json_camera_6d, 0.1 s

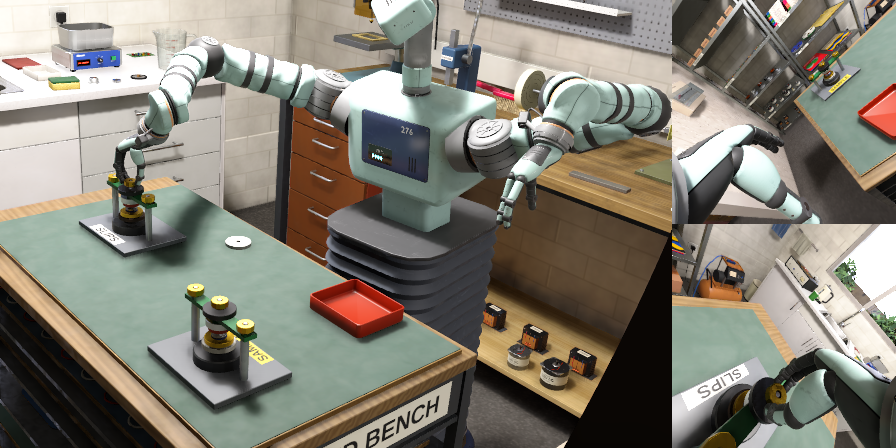R -433 -94 1720, -7 91 40, -84 -27 47, 23, tips 13 22 104, 20 57 106, 5 58 106. L 297 -19 1325, -7 91 40, 64 -26 72, 81, tips 13 10 103, 18 -89 104, 3 -90 105. Camera 767, 7 -92 -40
{"right": {"position": [-0.433, -0.094, 1.720], "rotation": [-0.535, 0.304, -0.788, -0.842, -0.273, 0.466], "gripper": 0.023, "thumb": [0.013, 0.022, 0.104], "index": [0.020, 0.057, 0.106], "middle": [0.005, 0.058, 0.106]}, "left": {"position": [0.297, -0.019, 1.325], "rotation": [-0.762, -0.308, 0.570, 0.644, -0.262, 0.719], "gripper": 0.081, "thumb": [0.013, 0.010, 0.103], "index": [0.018, -0.089, 0.104], "middle": [0.003, -0.090, 0.105]}}

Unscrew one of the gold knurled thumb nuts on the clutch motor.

{"right": {"position": [-0.434, -0.094, 1.721], "rotation": [-0.214, 0.379, -0.900, -0.974, -0.149, 0.168], "gripper": 0.007, "thumb": [0.014, 0.030, 0.102], "index": [0.019, 0.054, 0.104], "middle": [0.005, 0.053, 0.104]}, "left": {"position": [0.297, -0.020, 1.326], "rotation": [-0.762, -0.306, 0.570, 0.644, -0.261, 0.719], "gripper": 0.081, "thumb": [0.013, 0.010, 0.103], "index": [0.018, -0.089, 0.104], "middle": [0.003, -0.090, 0.105]}}
